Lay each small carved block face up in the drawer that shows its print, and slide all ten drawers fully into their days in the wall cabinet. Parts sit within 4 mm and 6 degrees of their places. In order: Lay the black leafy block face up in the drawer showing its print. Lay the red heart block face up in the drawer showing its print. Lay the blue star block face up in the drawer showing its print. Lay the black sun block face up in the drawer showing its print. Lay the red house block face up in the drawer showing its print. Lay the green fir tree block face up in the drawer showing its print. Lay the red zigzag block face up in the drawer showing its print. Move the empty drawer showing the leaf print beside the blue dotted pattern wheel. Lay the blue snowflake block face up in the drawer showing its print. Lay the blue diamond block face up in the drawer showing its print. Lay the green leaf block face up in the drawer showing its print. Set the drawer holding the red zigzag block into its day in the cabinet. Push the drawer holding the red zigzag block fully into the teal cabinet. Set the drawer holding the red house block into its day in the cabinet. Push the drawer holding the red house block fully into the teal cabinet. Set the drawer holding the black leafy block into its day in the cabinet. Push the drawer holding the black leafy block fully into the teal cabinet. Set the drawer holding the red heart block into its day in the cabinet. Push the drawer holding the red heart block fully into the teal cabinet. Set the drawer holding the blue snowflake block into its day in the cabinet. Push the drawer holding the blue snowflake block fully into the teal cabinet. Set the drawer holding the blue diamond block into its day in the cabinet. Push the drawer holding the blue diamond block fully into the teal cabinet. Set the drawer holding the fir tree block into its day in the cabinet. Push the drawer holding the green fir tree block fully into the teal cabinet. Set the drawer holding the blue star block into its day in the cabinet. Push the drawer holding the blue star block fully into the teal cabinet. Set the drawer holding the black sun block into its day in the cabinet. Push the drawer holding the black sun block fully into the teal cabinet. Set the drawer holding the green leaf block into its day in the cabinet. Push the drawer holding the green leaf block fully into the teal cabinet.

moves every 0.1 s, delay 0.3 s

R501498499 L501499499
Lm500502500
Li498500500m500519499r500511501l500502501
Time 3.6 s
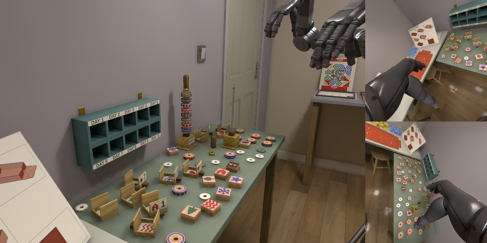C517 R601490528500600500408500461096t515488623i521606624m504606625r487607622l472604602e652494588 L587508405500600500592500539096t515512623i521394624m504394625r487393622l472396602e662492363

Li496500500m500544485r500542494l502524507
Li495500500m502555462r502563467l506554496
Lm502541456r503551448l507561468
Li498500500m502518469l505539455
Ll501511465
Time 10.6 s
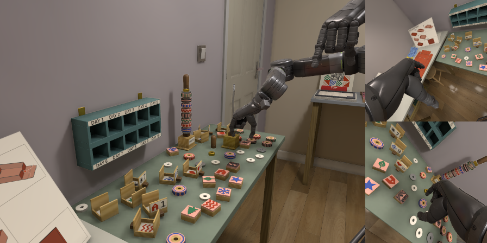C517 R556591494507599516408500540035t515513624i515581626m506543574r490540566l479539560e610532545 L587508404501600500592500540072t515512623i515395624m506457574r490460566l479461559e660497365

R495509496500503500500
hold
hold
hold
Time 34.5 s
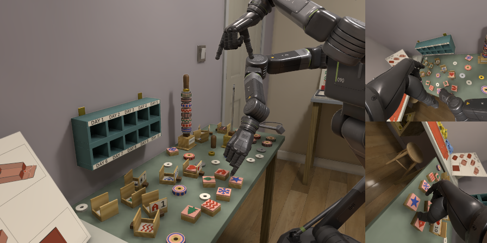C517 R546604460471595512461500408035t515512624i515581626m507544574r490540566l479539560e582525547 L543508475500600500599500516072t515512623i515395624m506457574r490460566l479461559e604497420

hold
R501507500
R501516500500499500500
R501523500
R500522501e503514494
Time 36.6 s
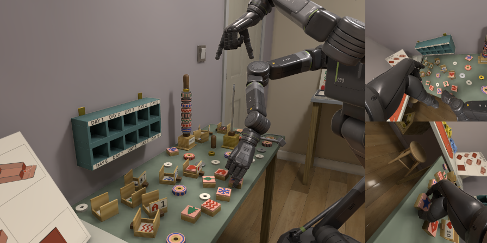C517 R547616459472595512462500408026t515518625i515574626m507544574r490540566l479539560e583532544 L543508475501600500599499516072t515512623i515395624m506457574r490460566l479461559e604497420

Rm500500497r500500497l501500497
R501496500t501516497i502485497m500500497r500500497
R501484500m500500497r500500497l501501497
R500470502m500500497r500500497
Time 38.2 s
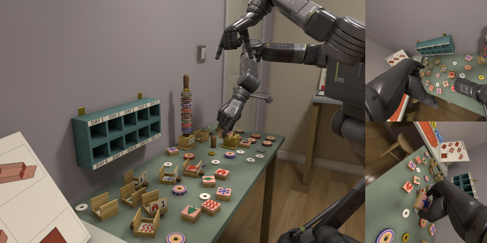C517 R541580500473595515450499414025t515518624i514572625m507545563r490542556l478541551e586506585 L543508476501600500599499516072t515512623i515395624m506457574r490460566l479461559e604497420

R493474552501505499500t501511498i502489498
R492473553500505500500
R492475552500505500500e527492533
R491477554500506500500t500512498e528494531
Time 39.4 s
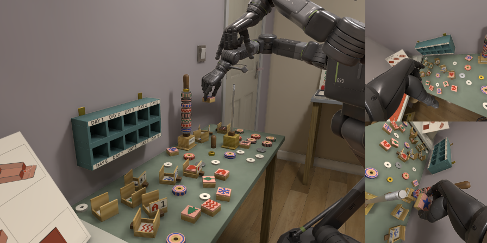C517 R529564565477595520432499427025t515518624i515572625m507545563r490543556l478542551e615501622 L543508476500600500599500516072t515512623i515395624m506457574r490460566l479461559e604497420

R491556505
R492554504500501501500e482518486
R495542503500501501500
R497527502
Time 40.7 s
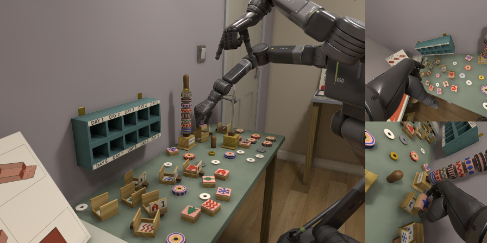C517 R523600572478595522429500429025t515518624i515572625m507545563r490543556l478542551e606514616 L543508476501600500599500516072t515512623i515395624m506457574r490460566l479461559e604497420

R502498498t501513498i502488498
hold
R501498498
hold
Rt501512498
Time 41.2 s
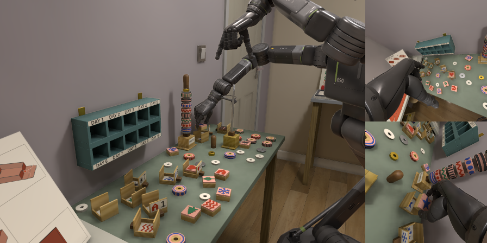C517 R523600572478595522429500429025t515518624i514572625m507545563r490543556l478542551e606514616 L543508476501600500599500516072t515512623i515395624m506457574r490460566l479461559e604497420

Ri502488498
R501500499500500499500
R501502498499500498500
R501508498498500498500e498509498
R501517499i501489497e497516497
R501523499t501511498e496515495
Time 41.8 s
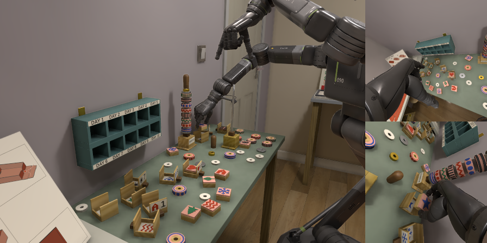C517 R523600572479595522429500429025t515518624i515572626m507545563r490543556l478542551e606514615 L543508476501600500599500516072t515512623i515395624m506457574r490460566l479461559e604497420

R501523499i501489498
R501518499t501514498i501487498
R501512499t501516497i502486497
R502506499i502485496
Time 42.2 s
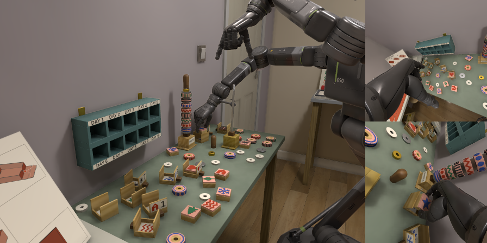C517 R523607571480596520429500429026t515518624i515572625m507545563r490543556l478542551e604519613 L543508476501600500599500516072t515512623i515395624m506457574r490460566l479461559e604497420

Rt501514498i502485497
Ri501486497
R501498499t501515497
hold
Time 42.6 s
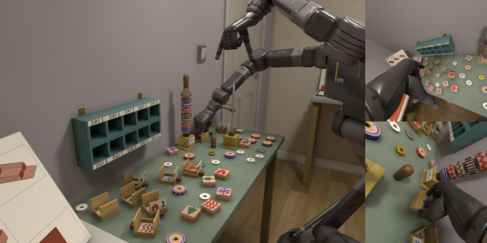C517 R523613571480596520429500429025t515518624i516572625m507545563r490543556l478542551e604521613 L543508476501600500599499516072t515512623i515395624m506457574r490460566l479461559e604497420

Rt500511498i501489498
R501499499t500504500i500496500
R501500499t500499500i500501500
R501499499t500499500
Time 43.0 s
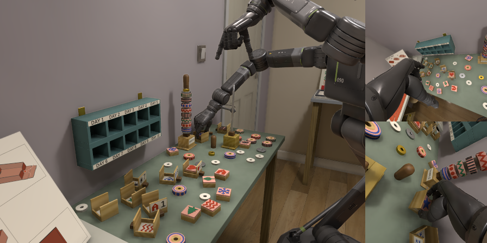C517 R523613571480596520429500429025t515518624i515572625m507545563r490543556l478542551e604521613 L543508476501600500599499516072t515512623i515395624m506457574r490460566l479461559e604497420

R501497499t500498500i501502500
R501496499t500498500i500502500
R501493499t500495500i500506500m500500502r500499501l500499501
R502485499i500506500m500499505r500499502
R504475500t500497500i500505500m500500506r500498506l501498505
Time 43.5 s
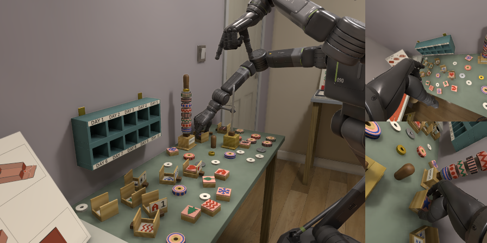C517 R523613571480596520429500429029t515516624i515575626m507545563r490543556l478542551e603521612 L543508476501600500599499516072t515512623i515395624m506457574r490460566l479461559e604497420

R515469505m500500506r500499504l501499504
R528467512501499501500m500500505r500498506
R541474517501498501500t500501500m500499505r500499505l501499503
R548482519501497501500t500501500
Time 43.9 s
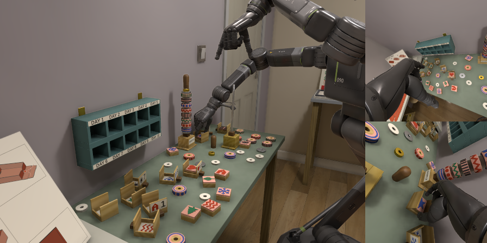C517 R524606572480596520429500429036t515512624i515581626m507544568r490541560l478540554e607518616 L543508476501600500599499516072t515512623i515395624m506457574r490460566l479461559e604497420

R551490516501497501500l500499503
R552493511501496501500r500500501
R554496503502495501500
R555498497502494502500l500501501
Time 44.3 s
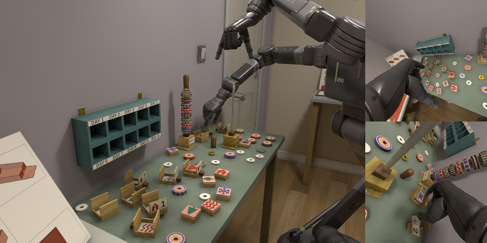C517 R540597579478595521431500427035t515512624i515581626m507543574r490540565l479539558e625515629 L543508476501600500599500515072t515512623i515395624m506457574r490460566l479461559e604497420

R554500490502493503500
R553502485503492503500
R551503479503491503500
R547505474502491503500
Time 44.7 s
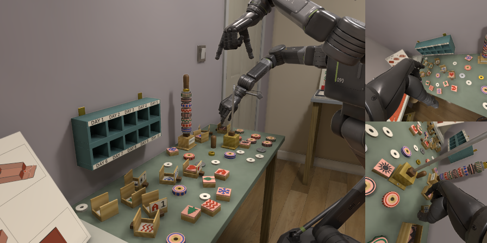C517 R561596579473594521437500422035t515512624i515581626m507543574r490540566l478539559e643516636 L543508476501600500599499516072t515512623i515395624m506457574r490460566l479461559e604497420

R535509465502492503500
R520513457502492503500
R498514454502493503500
R483514456501495502500
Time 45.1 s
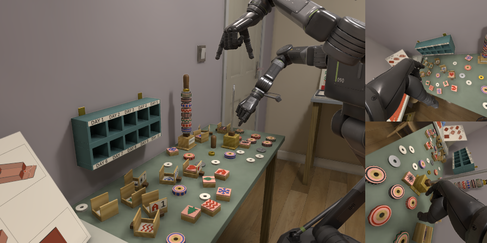C517 R580597571466592521447500416035t515512624i515581626m507543574r490540566l478539560e648517637 L543508476500600500599500516072t515512623i515395624m506457574r490460566l479461559e604497420

R480511466
R486506478500499501500
R494502490
hold
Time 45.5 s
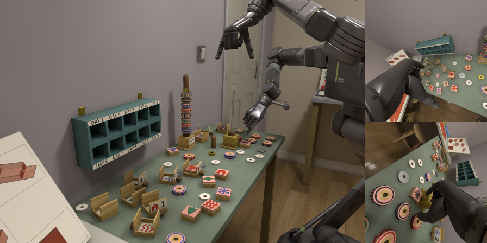C517 R578603553462590520454500411035t515512624i515581626m507543574r490540566l478539560e627521629 L543508476500600500599500516072t515512623i515395624m506457574r490460566l479461559e604497420

hold
hold
hold
hold
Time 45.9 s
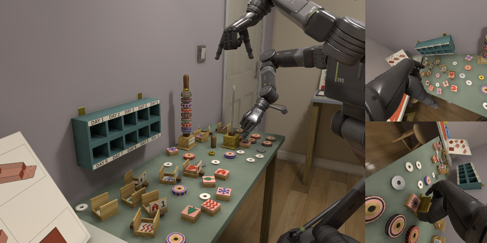C517 R576604549461590520454500411035t515512624i515581626m507543574r490540566l478539560e624522628 L543508476500600500599500516072t515512623i515395624m506457574r490460566l479461559e604497420

hold
R501507499
R501515499
R501522499
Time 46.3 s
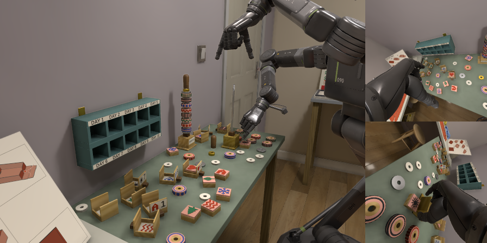C517 R576605549461590520454500411035t515512624i515581626m507543574r490540566l478539560e624522628 L543508476501600500599499516072t515512623i515395624m506457574r490460566l479461559e604497420

R501522499
R501518500
R501511499
R501504499
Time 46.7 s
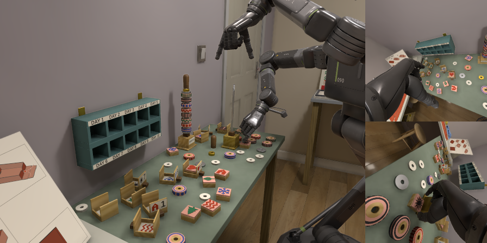C517 R576611549461590520454500411035t515512624i515581626m507543574r490540566l478539560e621526626 L543508476501600500599500516072t515512623i515395624m506457574r490460566l479461559e604497420

hold
R501499500
hold
hold
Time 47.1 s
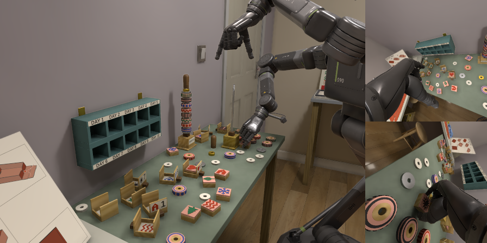C517 R576616549461590520454500411035t515512624i515581626m507543574r490540566l478539560e621528625 L543508476500600500599500516072t515512623i515395624m506457574r490460566l479461559e604497420

R501499499
hold
hold
R500499499
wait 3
Rt500505500i500495500
Rt500506500i500493500
Ri500495500m500500499l501500499
Rt500501500m499500500l501500500
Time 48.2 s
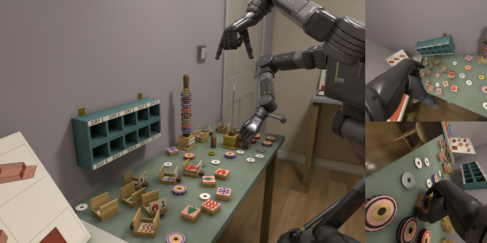C517 R575616549461590520454500411034t515513624i515580626m507543574r490540566l478539560e621528625 L543508476501600500599500516072t515512623i515395624m506457574r490460566l479461559e604497420

Rt500504500i500496500
hold
Rt500501500i500498500
Rt500505499i500493499
Rt501510498i501488497m501500497r500500497l500500498
Rt501515497i502484496
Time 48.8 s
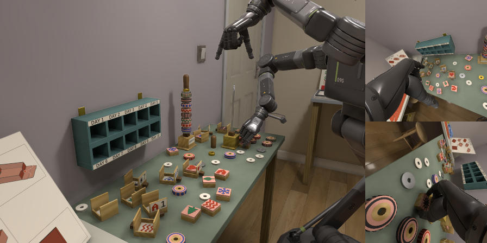C517 R575616549461590520454500411026t515518625i515575626m506543574r490540566l479539560e621528625 L543508476501600500599500516072t515512623i515395624m506457574r490460566l479461559e604497420

R501492500m500500497r500500497l501500497
R501480499t501516497i502486497m500500497r500500497
R499467496m500500497r500500497l501500498
R495458489m500500497r500500497l500500498e498480502
R490456480
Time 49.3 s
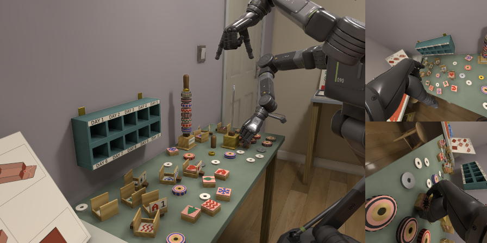C517 R576614549461590520454500411024t515519624i515572625m506543571r490540563l479539557e621527626 L543508476501600500599499516072t515512623i515395624m506457574r490460566l479461559e604497420

R484460470t501515497m500500497r500500497l500500498
R481466464
R478469461m500500497r500501498l500501498
R481475465
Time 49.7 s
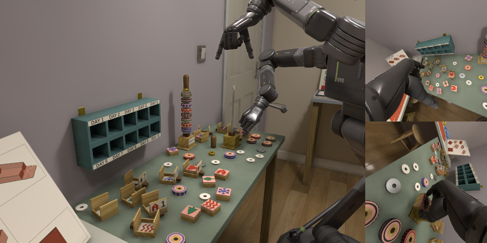C517 R572598544461590520454499411024t515519624i515572625m506543567r490540560l479539555e617520624 L543508476500600500599500516072t515512623i515395624m506457574r490460566l479461559e604497420

R487482475
R493489486m500501499r499501499l500501499
R498494494
R500497498
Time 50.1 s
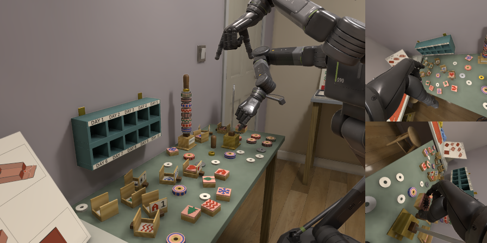C517 R564588530461590520454500411024t515519624i515572625m506543564r491541557l479540552e605516615 L543508476501600500599499516072t515512623i515395624m506457574r490460566l479461559e604497420

Rm500501499r500501499l500501499
hold
hold
B505504500
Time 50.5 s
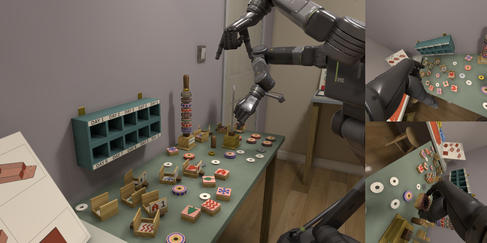C517 R563586528461590520454500411025t515519624i515572625m506544563r490541557l478541552e604516613 L543508476500600500599500516072t515512623i515395624m506457574r490460566l479461559e604497420

B514511500
B524519499
B532527499
B540533499
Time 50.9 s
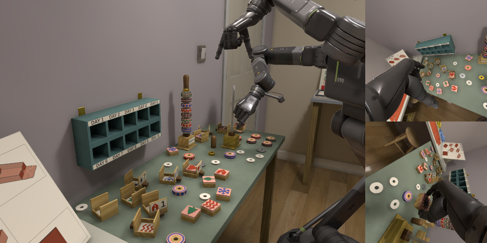C517 R561585527461590519454499411025t515519624i515572625m506545563r490542556l478542551e602516611 L542508475500600499599500515072t515512623i515395624m506457574r490460566l479461559e601497417

B545537500
B548539499
B549540499
B548539499
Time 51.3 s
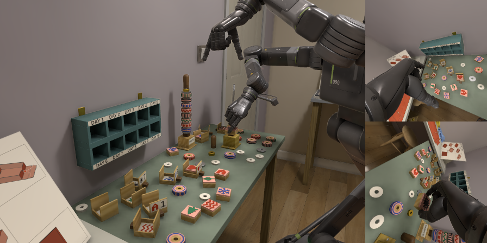C517 R546586510461590520454500411025t515519624i515572625m506545563r490542556l478542551e587516595 L526508457500600500599500515072t515512623i515395624m506457574r490460566l479461559e587497401

B545537499
B540533499
B534528500
B526522500
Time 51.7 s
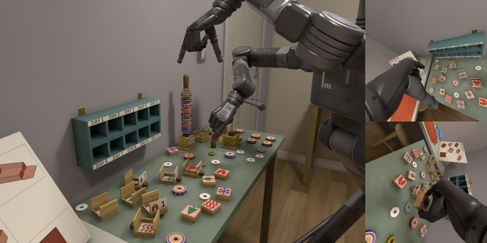C517 R528586490461590520454500411025t515519624i515572625m506545563r490542556l478542551e570516576 L507509438501600500599499515072t515512623i515395624m506457574r490460566l479461559e568497382

B516514500
B507506500
hold
hold
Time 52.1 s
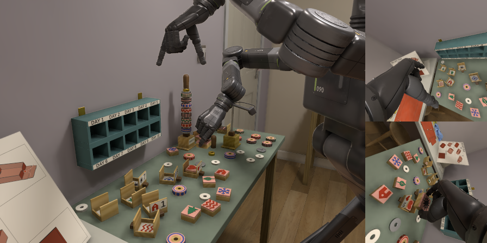C517 R517586478461590520454500411025t515519624i515572625m506545563r490542556l478542551e560516564 L497509426501600500599499515072t515512623i515395624m506457574r490460566l479461559e558497370

hold
hold
hold
hold
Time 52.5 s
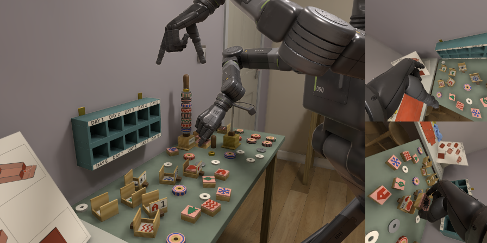C517 R518585479461590520454499411025t515519624i515572625m506545563r490542556l478542551e560516564 L498508427500600500599500515072t515512623i515395624m506457574r490460566l479461559e558497370

hold
hold
hold
hold
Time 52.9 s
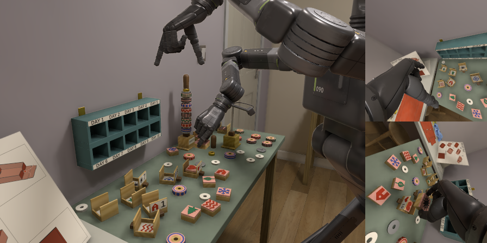C517 R517586478461590520454500411025t515519624i515572625m506545563r490542556l478542551e559516564 L497509426501600500599499515072t515512623i515395624m506457574r490460566l479461559e558497370

R489502495500499500500
R476504491500498500500
R463507487500497500500
R456509485500496500500
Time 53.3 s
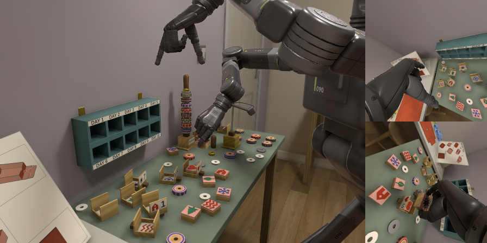C517 R516586478461590520454500411025t515519624i515572625m506545563r490542556l478542551e559516563 L497508427500600500599500515072t515512623i515395624m506457574r490460566l479461559e558497370

R452510483500495500500e479496473
R452510483500495501500e478496468
R451509483500496501500e478495465
R452510484500496500500
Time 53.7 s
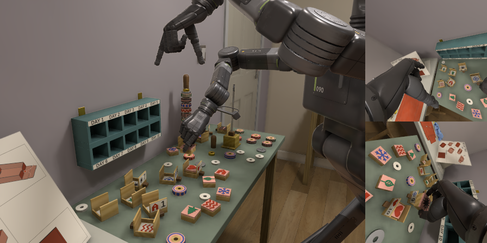C517 R499590473461590518459500409025t515519624i515572625m506545563r490542556l478542551e552516554 L497508426501600500599499515072t515512623i515395624m506457574r490460566l479461559e558497370

R452510484500495500500
R452509484500495501500e483499458
R453508484500496501500e486513460
R454508485500497501500e491529465
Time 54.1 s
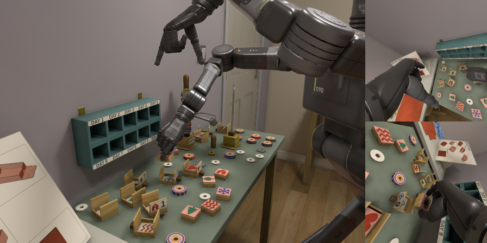C517 R479595466460590516465500407025t515519624i515572625m506545563r490542556l478542551e543513539 L497508426500600500599500515072t515512623i515395624m506457574r490460566l479461559e558497370

R465507488500497501500e495532473
R477506493e498526480
R489503496500498500500e500515488
hold
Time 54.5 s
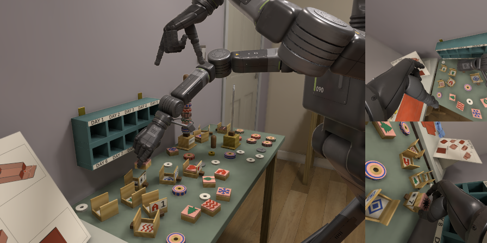C517 R460598461458590514469500405025t515519624i515572625m506545563r490542556l478542551e538521525 L497508426501600500599499515072t515512623i515395624m506457574r490460566l479461559e558497370

hold
Rt502515497r500501500
hold
hold
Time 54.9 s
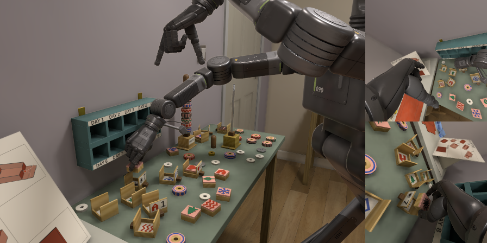C517 R457600460458590513471500404025t515519624i515572625m506545563r490542556l478542551e538525522 L497508426500600500599500515072t515512623i515395624m506457574r490460566l479461559e558497370

R501502501501502501500
R501506501501503502500
R501513500
R501520500
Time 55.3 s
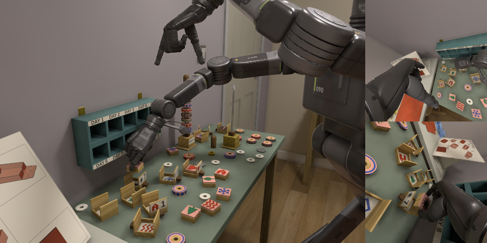C517 R457600460458590514470500405025t516519624i515572625m506545563r490543556l478542551e538525522 L497508426501600500599500515072t515512623i515395624m506457574r490460566l479461559e558497370

R501524500
R501521499
R502516499
R502509500
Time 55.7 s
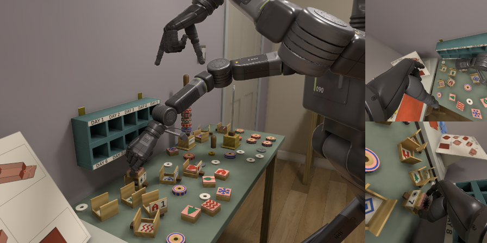C517 R457608460457589515468500405025t516519624i515572625m506545563r490543556l478542551e538529520 L497508426501600500599500515072t515512623i515395624m506457574r490460566l479461559e558497370

R502504500
hold
hold
R501498500
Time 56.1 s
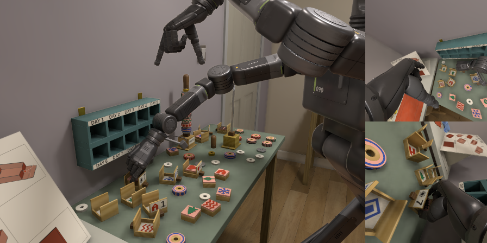C517 R457613460457589515468500405025t516519624i515572625m506545563r490543556l478542551e539534518 L497508426501600500599500515072t515512623i515395624m506457574r490460566l479461559e558497370

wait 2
R502499500t500508499i500493499
Rt499500500i500499500
Rt500499500i500501500
R501498499t500498500i500501500
R501496499t500498500i500502500
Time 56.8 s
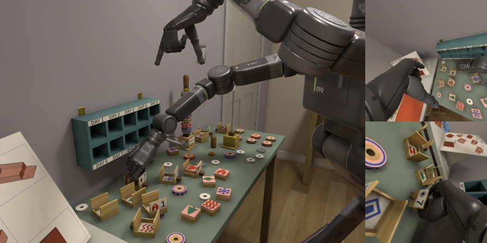C517 R457613460457589515468500405026t516519624i515573625m506545563r490543556l478542551e539534518 L497508426501600500599500515072t515512623i515395624m506457574r490460566l479461559e558497370

R501493499t500498500i500503500
R502484500t500495500i500506500m500499504r500500503l501498502
R503475500500501500500t500497500m500498507r500499504l500499503e496478506
R508472501500505500500i500504500m500499508r500497505l501498506e495466507
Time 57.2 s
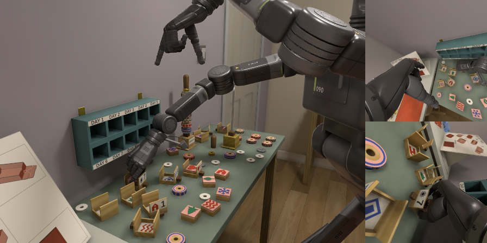C517 R457612460457589515468500405029t516516624i515575625m506545563r490543556l478542551e539533518 L497508426501600500599499515072t515512623i515395624m506457574r490460566l479461559e558497370

R515475502500509499500t499500500m500500506r500498505l500499504e497465509
R521481503500512498500m500500505r500500504e500473512
R526487504500516498500r500501503l500500502e502486515
R529492504499519498500r500500502
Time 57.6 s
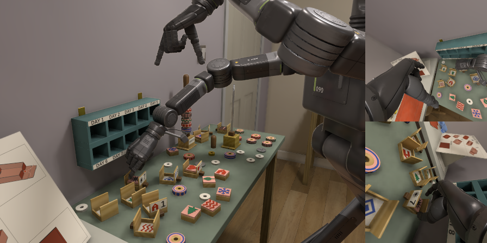C517 R458604460458589516464500407035t516513624i515581625m506543570r490541561l479540555e537522522 L497508426501600500599499515072t515512623i515395624m506457574r490460566l479461559e558497370

R529494504499520499500r500500502
R528495505499520499500l500500501
R529496504499520499500r500499501
R529496504498520499500r500499501
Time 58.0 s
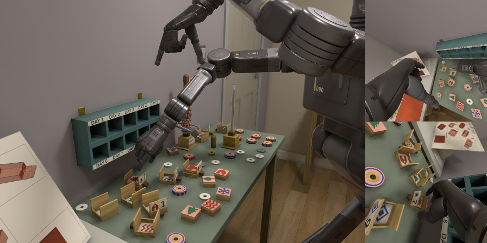C517 R469599462465590524445501417035t515513624i515581625m506543574r490541565l478540558e539519529 L497508426501600500599499515072t515512623i515395624m506457574r490460566l479461559e558497370

R530497504499519499500l501500501
R529497505499519499500l501499501e500501500
R529498505499519499500
R529498505499520499500
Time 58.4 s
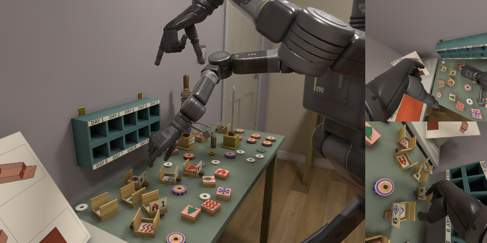C517 R481598464473591531424500435035t515513624i515581625m506543574r490540566l478540559e540521532 L497508426501600500599499515072t515512623i515395624m506457574r490460566l479461559e558497370

R529499504499519499500
R529500504499519499500
R529501505499519500500
R529502505499519500500e499507493
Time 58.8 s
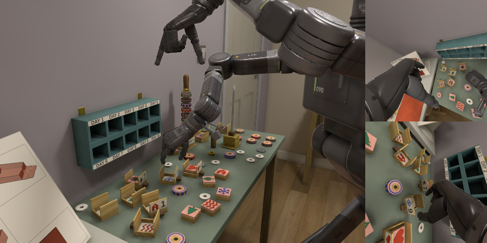C517 R492597467484592535409500458035t515513624i515581625m506543574r490540566l479539560e540523532 L497508426501600500599499515072t515512623i515395624m506457574r490460566l479461559e558497370

R529503505499519500500e499508493
R529503505499520499500e499508492
R530504506499520499500e498505491
R529504506499519500500e499507492
